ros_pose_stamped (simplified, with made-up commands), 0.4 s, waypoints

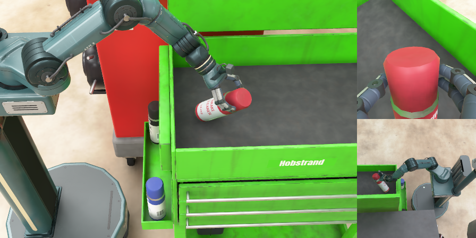R 674 -45 996, 64 -36 -67, -57 -81 -11, 59, tips 0 -41 122, 10 33 123, -10 33 124. Camera 487 -829 1856, 1 64 -77, 100 -3 -1
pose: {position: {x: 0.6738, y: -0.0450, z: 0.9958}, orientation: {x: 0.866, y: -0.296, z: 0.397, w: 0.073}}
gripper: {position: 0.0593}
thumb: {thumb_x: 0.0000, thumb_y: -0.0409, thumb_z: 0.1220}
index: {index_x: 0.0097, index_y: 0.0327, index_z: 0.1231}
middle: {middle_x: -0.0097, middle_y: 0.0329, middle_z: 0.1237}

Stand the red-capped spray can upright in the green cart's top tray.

pose: {position: {x: 0.6312, y: -0.0055, z: 1.0260}, orientation: {x: 0.867, y: -0.273, z: 0.405, w: 0.094}}
gripper: {position: 0.0441}
thumb: {thumb_x: 0.0000, thumb_y: -0.0296, thumb_z: 0.1222}
index: {index_x: 0.0097, index_y: 0.0220, index_z: 0.1220}
middle: {middle_x: -0.0097, middle_y: 0.0225, middle_z: 0.1221}
